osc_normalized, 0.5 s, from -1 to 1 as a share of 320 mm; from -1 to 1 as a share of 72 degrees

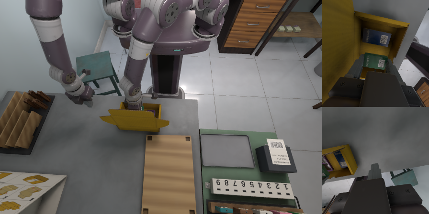R 394 -338 153, 0 -1 -100, -1 -100 1, 0. L 394 -111 100, 1 0 -100, -100 0 -1, 63. Base. Camera 713 34 799, -45 -4 -89, -7 100 -1

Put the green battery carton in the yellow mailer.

[0.000, 0.000, 0.000, 0.000, 0.000, 0.000, 1.00, 0.002, -0.002, -0.223, 0.000, 0.000, 0.000, -0.16, 0.000, 0.000, 0.000]
